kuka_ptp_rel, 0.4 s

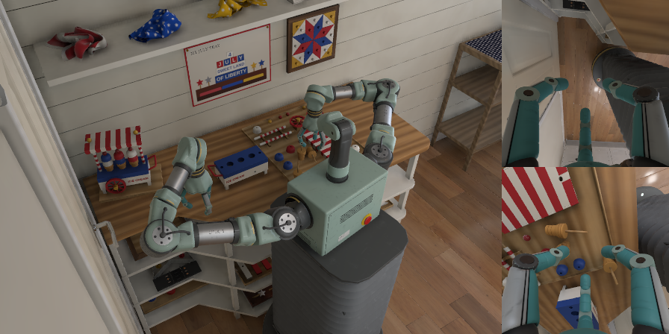R joints 101 59 -93 123 -119 113 85, 403 -277 146, 0 0 -100, -53 85 0, 56, tips 0 -36 146, 31 18 146, -31 18 146. L joints 134 71 -100 128 -108 134 -54, 303 336 280, 0 0 -100, 42 -91 0, 60, tips 0 38 147, 33 -18 146, -33 -19 147. Torso joints 322. Base. Camera -633 796 1395, 59 -43 -68, -62 -79 -4

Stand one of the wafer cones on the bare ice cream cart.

R: PTP_REL {A1 -1.05, A2 -3.83, A3 -1.72, A4 -9.26, A5 -0.47, A6 -2.34, A7 -11.25}
R: GRIP(56.4)
L: PTP_REL {A1 0.11, A2 0.07, A3 0.09, A4 0.17, A5 0.07, A6 0.08, A7 0.09}
L: GRIP(59.8)
